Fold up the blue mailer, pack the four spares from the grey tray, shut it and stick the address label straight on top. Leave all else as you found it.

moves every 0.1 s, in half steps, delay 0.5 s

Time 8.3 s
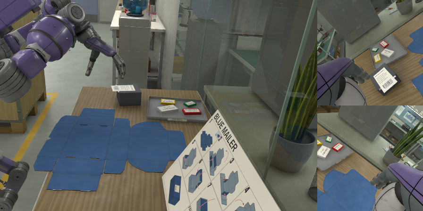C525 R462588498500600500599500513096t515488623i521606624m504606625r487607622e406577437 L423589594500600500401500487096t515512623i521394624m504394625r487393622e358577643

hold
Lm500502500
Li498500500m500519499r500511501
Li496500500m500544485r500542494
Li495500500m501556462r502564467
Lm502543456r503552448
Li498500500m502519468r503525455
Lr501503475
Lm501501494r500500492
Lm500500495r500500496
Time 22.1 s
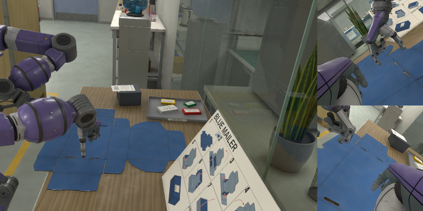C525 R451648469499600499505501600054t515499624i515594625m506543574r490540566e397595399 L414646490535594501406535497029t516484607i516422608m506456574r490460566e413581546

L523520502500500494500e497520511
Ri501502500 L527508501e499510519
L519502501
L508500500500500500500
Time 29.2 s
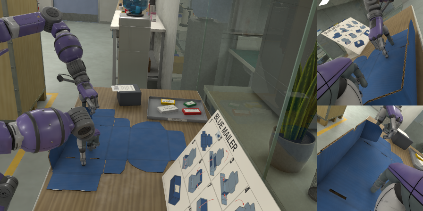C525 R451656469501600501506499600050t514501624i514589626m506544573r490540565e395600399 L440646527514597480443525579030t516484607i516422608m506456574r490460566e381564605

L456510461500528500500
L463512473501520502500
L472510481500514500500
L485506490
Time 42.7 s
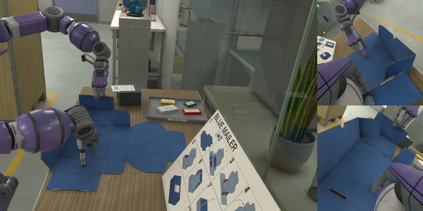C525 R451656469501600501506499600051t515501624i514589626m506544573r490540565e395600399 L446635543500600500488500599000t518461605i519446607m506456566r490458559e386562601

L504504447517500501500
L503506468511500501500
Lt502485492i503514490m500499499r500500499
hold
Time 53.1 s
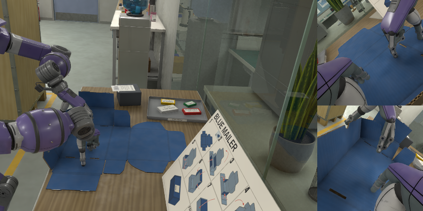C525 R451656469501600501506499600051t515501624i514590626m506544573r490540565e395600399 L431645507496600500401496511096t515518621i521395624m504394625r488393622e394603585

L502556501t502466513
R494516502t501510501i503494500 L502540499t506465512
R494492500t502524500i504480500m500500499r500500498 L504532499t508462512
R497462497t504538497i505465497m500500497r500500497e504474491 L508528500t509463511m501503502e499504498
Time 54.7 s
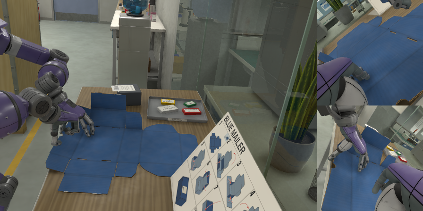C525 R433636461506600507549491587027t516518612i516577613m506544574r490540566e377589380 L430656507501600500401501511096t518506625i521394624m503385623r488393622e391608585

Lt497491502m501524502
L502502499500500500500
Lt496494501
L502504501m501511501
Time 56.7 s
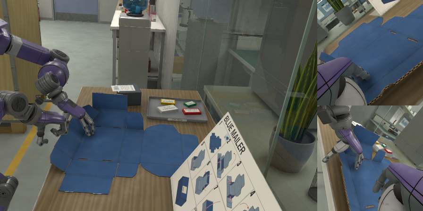C525 R427636460509599510564487576030t516516607i516578608m506544575r490540566e366587374 L431656507502600500401502511096t515512623i521394624m504388625r488393622e391608585

Lm500503501
hold
hold
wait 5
Lm501502500
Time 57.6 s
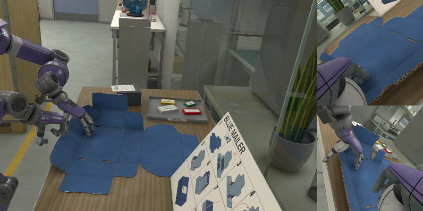C525 R427636460509599510564487576030t516516607i516578608m506544575r490540566e366587374 L431656507503600500401503511096t515512623i521394624m504394625r488393622e391608585

hold
hold
hold
hold
hold
Lm500502501
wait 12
Lm501502500
hold
hold
Lm501502501
hold
hold
hold
hold
hold
hold
hold
hold
hold
hold
Lm500502500
hold
hold
hold
hold
hold
hold
hold
hold
hold
Lm501502501
hold
hold
hold
hold
hold
hold
hold
hold
hold
hold
hold
Lm500502500
hold
hold
hold
Lm500502501
hold
hold
hold
hold
hold
hold
hold
hold
hold
Lm501502500
hold
hold
hold
hold
hold
hold
hold
Lm500502501
hold
hold
hold
hold
hold
Lm501502501
hold
hold
hold
hold
hold
hold
Lm501502500
hold
hold
Lm500502500
hold
hold
hold
hold
hold
hold
hold
hold
hold
hold
Lm500502501
hold
hold
hold
hold
R509500504498494501500t499497503i499503504 L496492501500500506500
R523500506496486501500t499492510i499509512 L490484501500498508500
R543500511495472504500t499489515i499513517 L477484500502498506500m500501500
R561498516493460504500t499488513 L463492500m500499499
R574496521491452505500t501492507 L454498500501500502500
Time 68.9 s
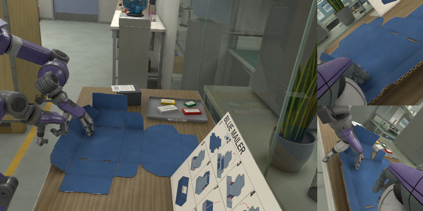C525 R427636460509599510564487576030t516516607i516578608m506544575r490540566e366587374 L431656507503600500401503511096t515512623i521394624m504394625r488393622e391608585

R574496521488452503500t501496503i500502501 L459498501
R570502520488454503500t501498501i500502500 L463498500m500499500
R561510516490460503500 L469500500e497500503
R546522514494468502500t499499500 L471500502e499500502
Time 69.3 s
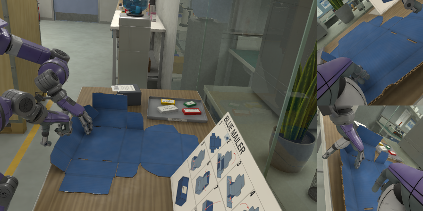C525 R431636461507599508557489582042t515509617i515588620m506544575r490540566e371588376 L429654507499600500401499510096t515512623i521394624m504395626r488393622e391607585

R532534510496478501500t499499500 L473500501e498502501
R516548504 L471500500
R506550500498498499500 L473500499
R500544500 L477500498
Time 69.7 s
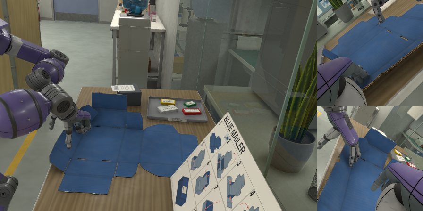C525 R445636464501600503527497596053t516501624i515593625m506544575r490540566e388591388 L420653507499600500401499510096t515512623i521394624m504394625r488393622e390609585

R500532500 L484500501
Li500502500
R499506498
hold
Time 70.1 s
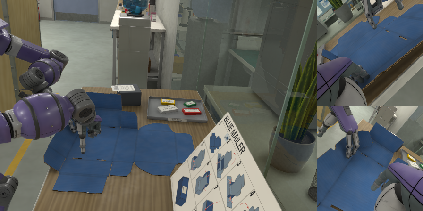C525 R453644467499600500510500599054t515499624i515594625m506544575r490540566e396595398 L414653507499600500401499510096t515512623i521393624m504393625r488393622e389610586

L499500498i500500501
hold
hold
hold
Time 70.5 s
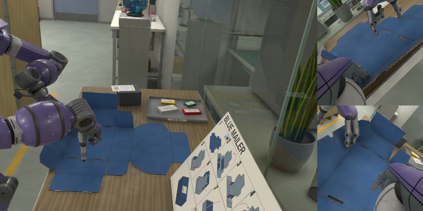C525 R453649467500600499510501599054t515499624i515594625m506544575r490540566e395597398 L411653507499600500401499510096t515512623i521394624m504393625r488393622e388611585

hold
hold
hold
hold
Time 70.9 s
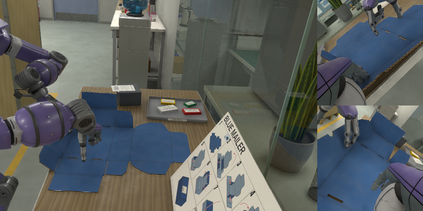C525 R452649466500600499511501599054t515499624i515594625m506544575r490540566e395597398 L411653507498600500401498510096t515512623i521394624m504393625r488393622e389611585

hold
hold
hold
hold
hold
hold
hold
hold
hold
Li499500500
hold
hold
hold
hold
hold
Li501500500
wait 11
Li500499500
hold
hold
hold
hold
hold
hold
hold
hold
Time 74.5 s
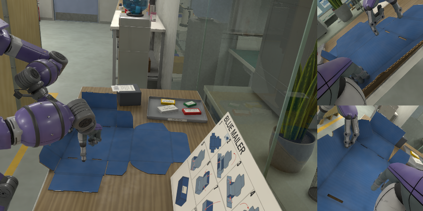C525 R452649466500600499511501599054t515499624i515594625m506544575r490540566e395597398 L411653507498600500401498510096t515512623i521394624m504393625r488393622e389611585

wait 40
R503514503500498500500 L508498500499500498500
R505528505500496500500e505506511 L518494499499502496500
R504540505500496500500e506510513 L537490498499502490500
R503538503500496500500 L549486497498502486500
R499534502 L553484495498502486500
R498522501 L547484497498502486500
L539480497498502486500
Ri500502500 L535474500498500484500e507486504
L535468500497500482500
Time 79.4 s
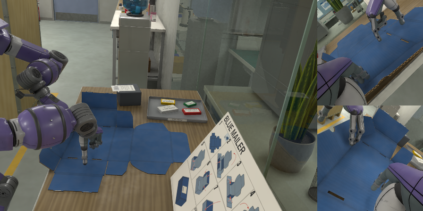C525 R453653467500600499509501600054t515499624i515594625m506544575r490540566e396598400 L415652507501600500401501511096t515512623i521394624m504393625r488393622e389610586

Ri500503500 L535466500498500478500
Rt501501500 L538470502498500478500
Ri501504500 L542474503498500478500
Rt501502500 L540482501496500480500t500498501
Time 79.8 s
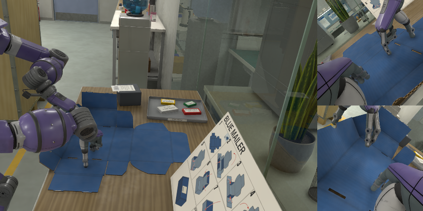C525 R453656468501600500508499600054t515499624i515593625m506544575r490540566e396599400 L424648506512599498401512512096t515512623i521394624m504393625r488393622e390608586

L532492501498500484500t500497501
Ri500504499 L519512501497500490500
Ri500504499 L511530501t500496501e492510502
L504546501500500500500e492514500
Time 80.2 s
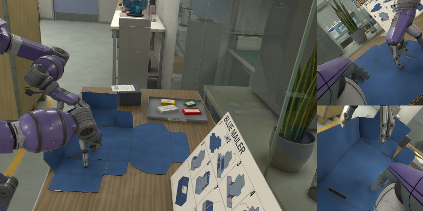C525 R453656468501600501508499600054t515499624i515593626m506544575r490540566e396600400 L431641506525597497404526512096t515514622i521394624m504393625r488393622e391606586

Ri500505500 L500552500501500504500e493514498
L495552497504500520500
Ri500505499 L489546499503500534500t499498500
Rt501501501 L487540499504500543500
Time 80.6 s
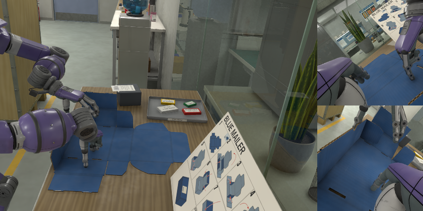C525 R453656467501600501508499600054t515499624i515593626m506544575r490540566e396600400 L438639506536593495408536512096t515513623i521394624m504393625r488393622e390606587

L485536500506500542500
L487534497506502536500t500499500
L489534499504500530500t501498500
Ri501503500 L496528499
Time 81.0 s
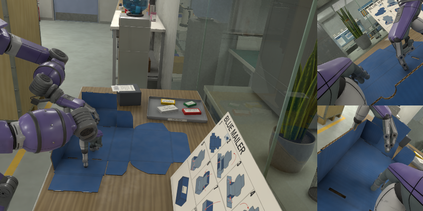C525 R453656467501600501508499600054t515499624i515593626m506544575r490540566e396600400 L437649506531595496406532512096t515511623i521394624m504393625r488393622e389608586

Rt502502500 L496524501
Ri501502500 L498524501502500508500t501499501
Lm501503503e504498499
hold
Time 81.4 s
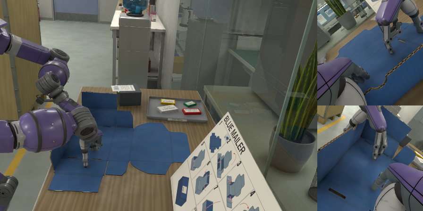C525 R453656468501600500508500600055t515499625i515595625m506544575r490540566e396599401 L433655506504600499401504513096t514509623i521394624m504393625r488393622e392607584

Ri501501500 Lt501499500
Lt501500500m501503503
Rt503502501 Lm501504503
hold
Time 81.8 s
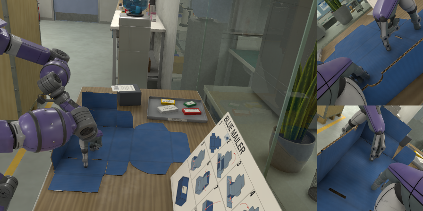C525 R453656468501600500508500600055t514499624i515595625m506544575r490540566e396599400 L432656506500600500401500512096t515508623i521394624m503392623r488393622e392607584

hold
hold
Rt502501500i501498500
Rt501505501i501493501m500500498r500500499
Rt501510501i501488501m500500497r500500497 Lm501504502
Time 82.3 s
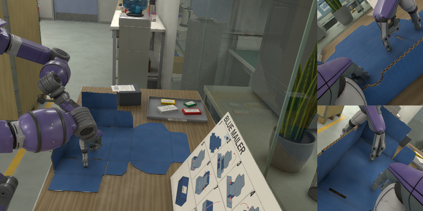C525 R453656468501600500508500600055t514499624i515595625m506544575r490540566e396600400 L433656506501600500401501512096t516508623i521394624m504393625r488393622e393606584

Rt501511501m500500497 Lm501504503
Ri501490501m500500497r500500497 Lm501505503
Rt501509500i501491501m500500497r500500497 Lt499500500
Rt501507500i501493501m500500497
Rt501505500i501494501m500500497r500500497
Rt501504501i501496501m500500497r500501498
Rt501502501i501497501m500500499 Lm501505502
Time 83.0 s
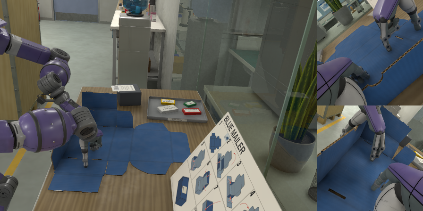C525 R453656468501600500508500600055t514499625i514594625m506544572r490540564e396600401 L433656506501600500401501512096t516508624i521394624m504393625r488393622e393607584

Rm500500501r500501501 Lt501499500
Rt501501500i501498500m500500502r500500502
Rm500500503r500499503
Rt501502500i501497501 Lt501500500
Rt501501500i501498501r500500501
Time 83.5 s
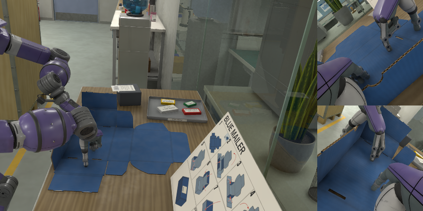C525 R453656468501600500508500600053t514501625i514594625m506544567r490541559e396599401 L433656506501600500401501512096t515509623i521394624m504393625r488393622e393607584

hold
hold
Rt501500500i501499500m500500501r500500501 Lm501505502
hold
Rm500500502
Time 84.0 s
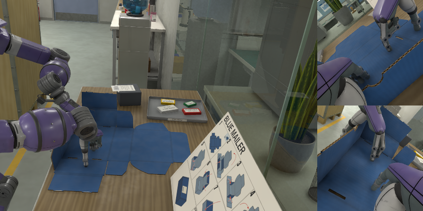C525 R453656468501600500508500600053t514501624i515594625m506544570r490541562e396599401 L433656506501600500401501512096t516508623i521394624m504393625r488393622e393607584

Rr500500501
Lm501506502
hold
hold
Rr500499501
Rm500500501
Rt501499500
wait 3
Lm502506502
hold
Lt499500500
L496524501
hold
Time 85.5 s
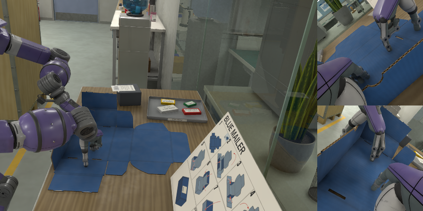C525 R453656468501600500508500600053t514501624i515594625m506544573r490540565e396600401 L433656506501600500401501512096t515508623i521394624m504393625r488393622e393606584

Lm501507502
hold
Lt501500500m501507503
hold
hold
Lm501508503
hold
hold
hold
hold
hold
Lm500508502
hold
hold
hold
hold
hold
hold
hold
hold
hold
hold
Lm501509503
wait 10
R498494494t500501500i500497500 L501526502
R497464490t501510501i501488501m500500499
R493428490502506499500t501525499i502473499m500500497r500501498 L501526502
R482414486504516499500t502540494i503461493r500500497
R462432482506532498500t500493499i500507496m500500502r500500502e453462436
R443458476508544498500t500485495i499515489 Lm500505502
R428474475511554495500t500484489i499516486r500500503 Lm500504502
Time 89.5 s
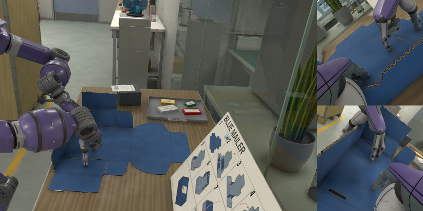C525 R453656468500600499508501600053t515501624i515594625m506544573r490540565e396599400 L433656506501600500401501512096t516508623i521394624m504394625r488393622e393606584

R422482474513558494500t500501483i500503489 Lt499500500
R425488478513556496500t499501491i500498493 Lm500503502
R432498480514552498500t500502495i500500499 Lm501503502
R454522486512538497500t500509499i501490498m500500499r500500498 Lm501502502
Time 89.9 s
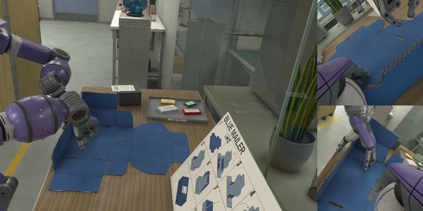C525 R447640464502600502523498597020t516522624i516571623m506543572r490540564e387591388 L434656506501600500401501512096t516508623i521394624m504396626r488393622e393606584

R477546492508520498500t500501498i500500499m500500501r499500500
R495558495506508498500t500503500i501496498m500500499r500500499 Lt501500500m500501502
R505554496503504497500t500496498i499504499m500500501r500500501
R525536493505502496500 Lm500500502
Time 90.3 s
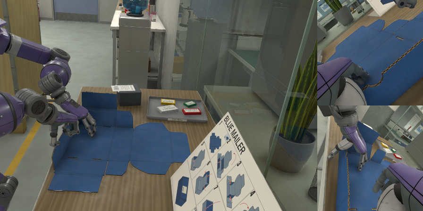C525 R434636460508599507554490583031t516515609i516579609m506544574r490540566e373588377 L434656506501600500401501512096t515508623i521394624m504396625r488393622e393606584

R545516491505500495500
R562504497507496494500
R565498509507490494500 Lm501499501
R561498526505482496500e551508525
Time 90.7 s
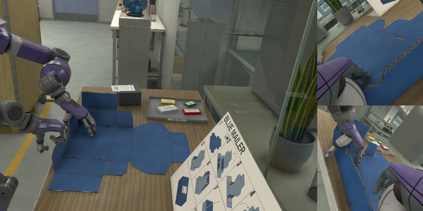C525 R427643458512599512568483571026t516518608i516575607m506544574r490540565e364588373 L433656506501600500401501512096t515508623i521394624m504396625r488393622e393606584

R557498540501476498500e564506534
R545498556500470500500 Lm500499502
R529500565500466500500t499500500 Lm500498502
R512500571500464500500 Lt501500500
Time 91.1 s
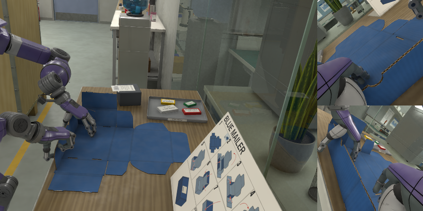C525 R434647457515598516568478570029t516516607i516577607m506544574r490540566e366591375 L433656506501600500401501512096t515508623i521394624m504396625r488393622e393606584

R495502572500462500500
R481502566500464500500t500501500 Lm500497501
R473504558500466500500
R466504547500470500500
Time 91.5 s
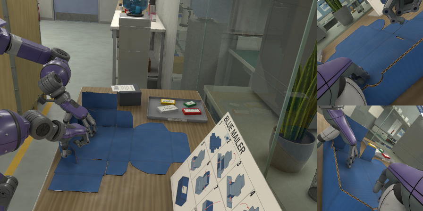C525 R445646465514597520555476580030t516516607i516577607m506544574r490540566e377593381 L433656506501600500401501512096t515508623i521394624m504395625r488393622e393606584

R464504535500474500500 Lm501496501
R467504524500480500500
R477504515500488500500
R488504508501494502500
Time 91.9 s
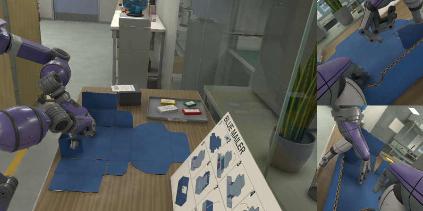C525 R444646479508597523533476591030t515516607i516577607m506544574r490540566e387596390 L433656506501600500401501512096t516508623i521394624m504395625r488393622e393606584

Rt501500500 Lm501496502
Ri500501501
Lt500500499
Rt501500499 Lm500495501
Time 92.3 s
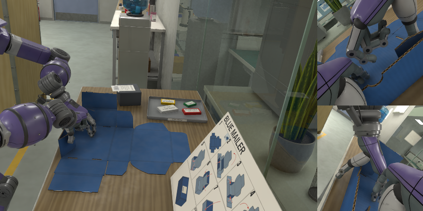C525 R436647487504597524514476596029t515516607i516577607m506544574r490540566e390599393 L433656506501600500401501512096t516508623i521394624m504395625r488393622e393606584

Lt499500500
Lt499499501
hold
R506502500t500499500 Lm501494500
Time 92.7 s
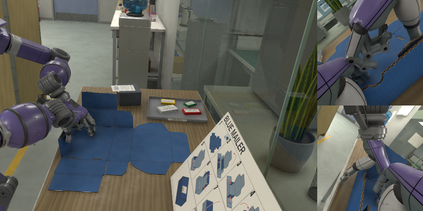C525 R434647488503597524512475596029t516516607i516578608m506544574r490540566e390599393 L433656506501600500401501512096t516508623i521394624m504395626r488393622e393606584

R508504500
hold
Ri500499499 Lt501500499
Lt501501499
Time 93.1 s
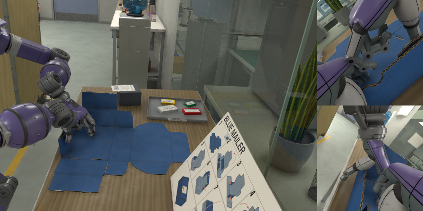C525 R434647488503597524512475596029t516517607i516578608m506544574r490540566e390599393 L433656506501600500401501512096t515508623i521394624m504394626r488393622e393606584

hold
hold
hold
hold
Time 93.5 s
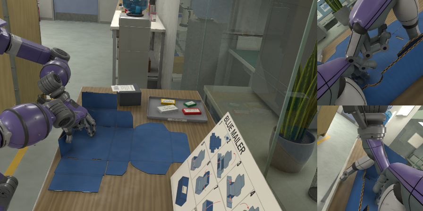C525 R435647488503597524512475596030t516516607i516578608m506544574r490540566e390599394 L433656506501600500401501512096t515507623i521394624m504394625r488393622e393606584

Ri499501500
hold
R506502498 Lm500494500
R524502489500508500500e501490496
R542500473500516500500
R551500452500518500500 L501526502m500494501
R549498436500520500500
R532492429500520500500
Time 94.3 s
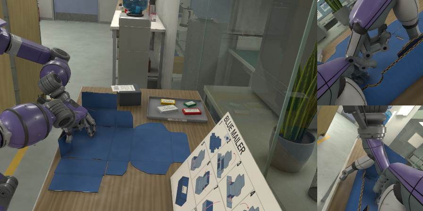C525 R435647488503597524512475596030t516516607i516578607m506544574r490540566e390599394 L433656506501600500401501512096t516508622i521394624m504394625r488393622e393606584

R520480430498518501500 Lm500493501
R529470440494510502500
R548462451491502505500
R569480456489494505500 Lt499500500m501493500
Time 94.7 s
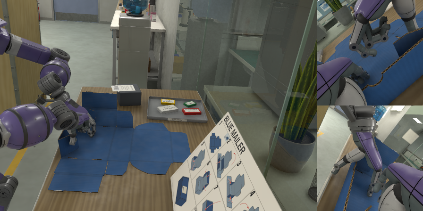C525 R441647483506597524520475595030t516516607i516578607m506544574r490540566e389598392 L433656506501600500401501512096t516508622i521394624m504394625r488393622e393606584

R580506452488492503500e543494536
R590538450490494503500e549506548
R592560451490494503500
R587570457492496502500
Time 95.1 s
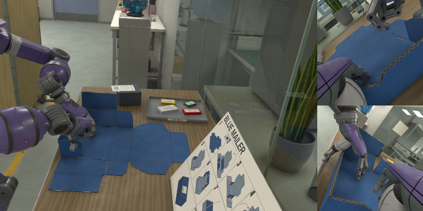C525 R447643469508597522531477592030t516516607i516578607m506544574r490540566e384594386 L433656506501600500401501512096t516508622i521394624m504394626r488393622e393606584

R578570461492496502500 Lt501500500
R555564474
R532554489496498499500
R514540504
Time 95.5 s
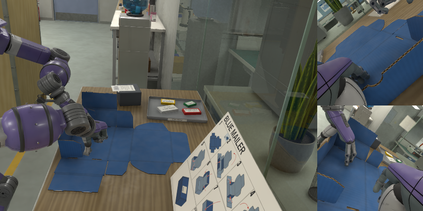C525 R462642459505599515528484595030t516516607i516578607m506544574r490540566e392593393 L433656506501600500401501512096t515508622i521394624m504394626r488393622e393606584

R506522515
R505510517
R503506518
R503504512
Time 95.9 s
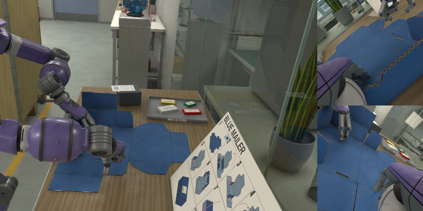C525 R476655451502599512525488596030t516516607i516578607m506544574r490540566e402598409 L433656506501600500401501512096t515508622i521394624m504394625r488393622e393606584

Rt500501500
hold
Lm501493499
hold
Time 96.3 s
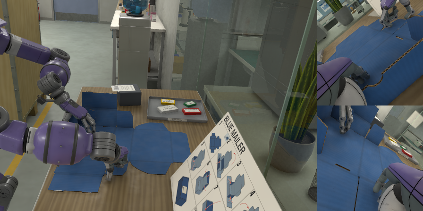C525 R478660453503599510524489596030t516516607i516578607m506544574r490540566e404600413 L433656506501600500401501512096t516508622i521394624m504394625r488393622e393606584

Rt500502499
Lm502493500
Rt500503499
Lm502494501
Rt501503499
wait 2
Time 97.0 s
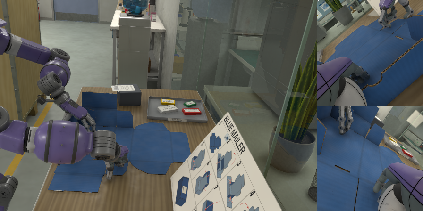C525 R478660454503599510524490596031t515515607i516578607m506544574r490540566e404600413 L433656506501600500401501512096t516508622i521394624m504393624r488393622e393606584

hold
Lm501494501
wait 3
Rt502502499
hold
hold
R502498508514500498500 Lm502494501
R502490508527500494500
R502484506535500492500
R502482506533500493500t502503498
R502482508522500496500
R501480512510500499500
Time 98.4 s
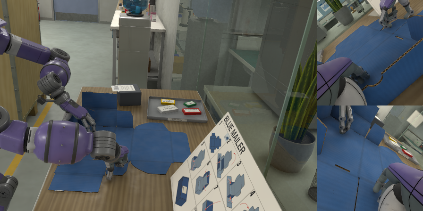C525 R478660454504599510524489596030t516516607i516578607m506544574r490540566e404600413 L433656506501600500401501512096t516508622i521394624m504393625r488393622e393606584

R503474518e498488486
R502470522
R502466531t503502499
R501462539t502501499i500498500
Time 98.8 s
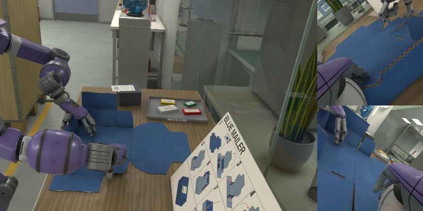C525 R478656454509595531523468592030t515516607i516578607m506544574r490540566e401603411 L433656506501600500401501512096t516508622i521394624m504394625r488393622e393606584

R500466552500500500500t501503500m500500499
R498476561497500503500t501504499i501496499m500500498r500500498
R499490571495500504500t501505499i500496499m500500497r500500497
R502504574493500504500t502505499i501495499m500500497r500500497
